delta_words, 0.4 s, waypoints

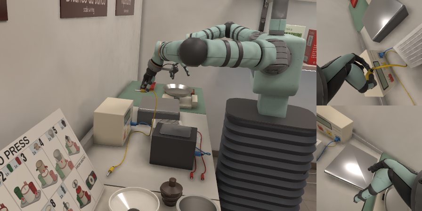R 149 333 1555, 25 93 -28, -92 32 23, 76, tips 13 -6 104, 18 81 107, 3 84 105. L -33 345 1204, -25 88 -40, 37 -29 -88, 3, tips 15 -28 90, 16 -49 91, 6 -38 52. Base. Camera 574, 3 31 95, 100 -8 0

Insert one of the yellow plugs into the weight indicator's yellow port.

R right 0 close 1t500501500i500503498m500500500 L right 6 down 18 away 32 tipnear 3 cw 16 tipright 2 close 3t501493497i501508495m500500500 B500500500
